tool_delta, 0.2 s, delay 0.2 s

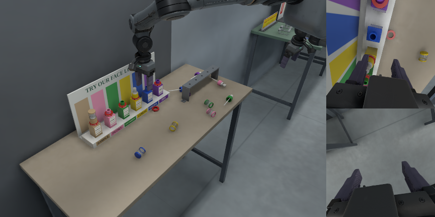R 696 679 1322, -2 98 20, 79 -11 61, 94. L -88 639 1020, -1 100 0, 78 1 -62, 54. Base. Camera 1611, 0 60 80, 100 0 0

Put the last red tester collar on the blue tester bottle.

R500500500 L533528522499500410500 B500500500
